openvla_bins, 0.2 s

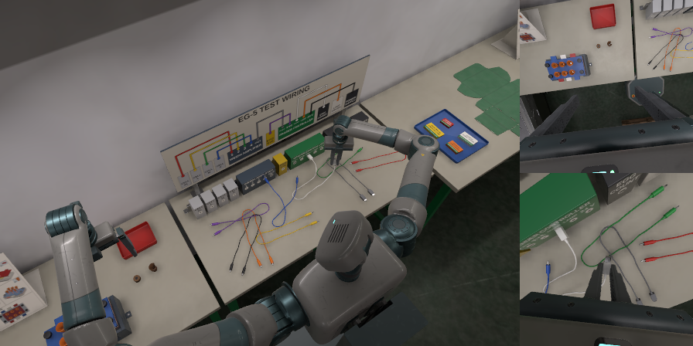R 365 -53 1756, 4 58 81, 100 4 -8, 16. L -426 260 1024, 4 57 82, 85 -45 28, 128. Base. Camera 1513, -4 -57 -82

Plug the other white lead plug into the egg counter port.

144 102 147 126 108 100 1 128 128 128 128 128 128 255 128 128 128
